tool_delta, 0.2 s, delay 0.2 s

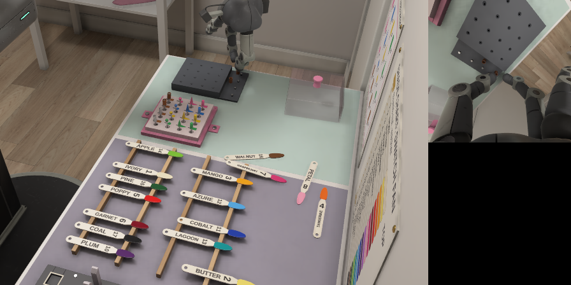R 75 690 1054, -2 100 4, -34 -5 94, 13, tips 0 -19 176, 30 123 159, 0 17 178, -30 124 157. Base. Camera 739, 2 68 73, 100 -3 0

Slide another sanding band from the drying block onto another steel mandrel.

R497493501501498524501t500501500i500503497m500500500r500500500
